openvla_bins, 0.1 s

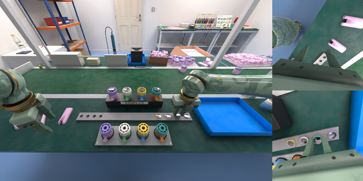R 228 124 487, 0 75 66, 100 0 0, 27. L -357 136 376, 0 74 67, -42 -61 67, 60. Base. Head 0 42. Camera 457, 0 -74 -67

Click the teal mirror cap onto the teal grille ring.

120 124 116 128 128 128 1 128 128 128 128 128 128 139 128 128 128 128 128
